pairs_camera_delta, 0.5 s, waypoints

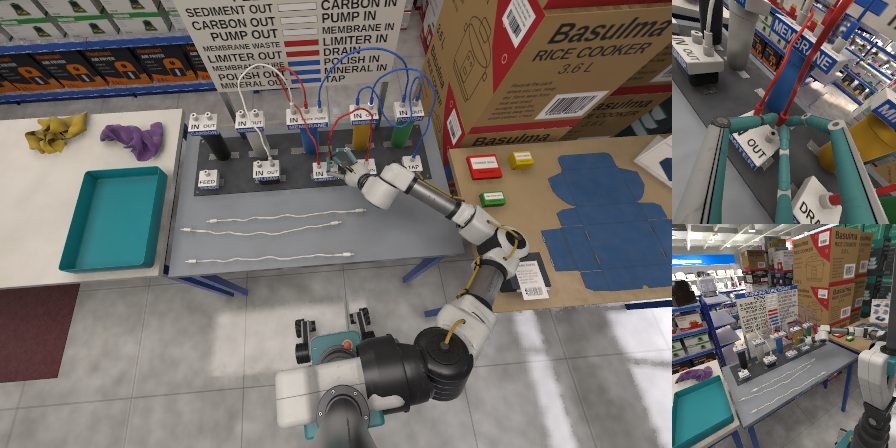R -12 -245 1025, -51 -54 67, 84 -49 24, 6, tips 0 -15 198, 5 4 197, -6 4 197. Base. Camera 1739, 0 -36 -93

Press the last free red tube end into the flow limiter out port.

position x=-1 y=+5 z=+18 rotation rx=-3.5 ry=+0.7 rz=+0.5 grip=+7 thumb thumb_x=-1 thumb_y=+26 thumb_z=-10 index index_x=-2 index_y=-16 index_z=-4 middle middle_x=+8 middle_y=-18 middle_z=-6 | base forward=+0 left=+0 turn_left=+0.0
